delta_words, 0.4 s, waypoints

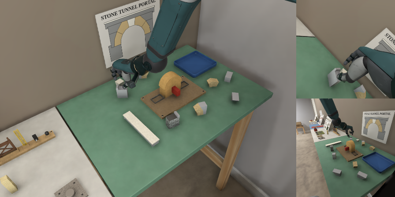R -140 572 708, -25 95 20, -70 -32 64, 22, tips 15 21 125, 15 73 125, 7 44 74. Base. Camera 655, -4 69 73, 100 5 0

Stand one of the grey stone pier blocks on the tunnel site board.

R right 2 up 12 away 2 tipnear 21 cw 22 tipleft 23 open 1t500499500i500500500m500500500 B500500500
